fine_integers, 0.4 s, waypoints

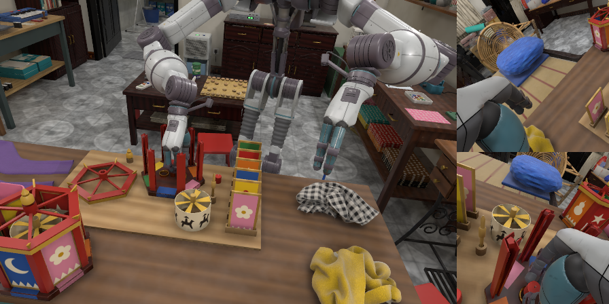R 749 -42 77, -9 15 -98, 99 9 -8, 15, tips 21 39 153, 31 75 154, 5 74 154. L 766 393 302, 0 0 -100, -100 0 0, 119, tips 22 14 152, 30 -130 154, 6 -130 154. Camera 1465 425 694, -77 -33 -54, -44 89 8
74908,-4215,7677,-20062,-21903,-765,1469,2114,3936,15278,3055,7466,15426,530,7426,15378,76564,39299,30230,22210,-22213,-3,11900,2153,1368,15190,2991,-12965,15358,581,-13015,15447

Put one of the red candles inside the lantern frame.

74812,-4237,5434,-20063,-21899,-758,90,2314,5037,14978,2994,6740,15211,639,7170,15323,76522,39301,30256,22209,-22219,-10,11900,2153,1368,15190,2991,-12965,15358,581,-13015,15448
